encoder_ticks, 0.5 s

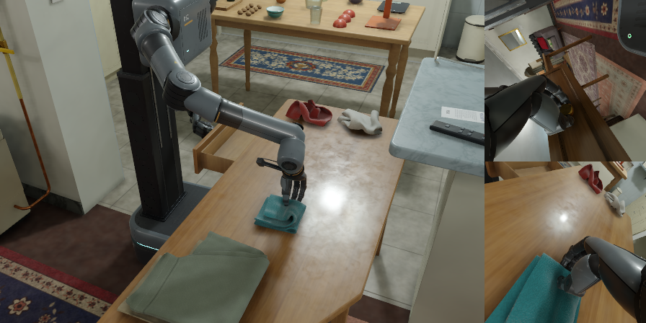R joints 53 55 -69 64 109 -63 -82, 589 -335 740, -1 -21 -98, 0 98 -21, 22, tips 17 31 121, 25 66 123, 6 71 123, -15 71 121. L joints -59 17 -30 83 -29 53 -77, 119 105 633, 96 -5 -29, 5 100 -1, 14, tips 16 -28 123, 25 -63 125, 6 -54 125, -13 -53 121. Torso joints 639. Base. Camera 885 -1415 1657, -32 76 -57, 93 38 -1
2656,2678,1261,2778,3287,1326,1113,22,17,31,121,25,66,123,6,71,123,-15,71,121,1375,2236,1702,2987,1716,2647,1174,14,16,-28,123,25,-63,125,6,-54,125,-13,-53,121,639,0,0,2048

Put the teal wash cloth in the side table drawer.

2663,2681,1241,2795,3253,1336,1145,0,20,56,113,24,51,120,6,59,121,-14,62,121,1373,2233,1700,2985,1715,2644,1173,0,21,-60,111,23,-44,117,6,-43,119,-14,-54,121,639,0,0,2048
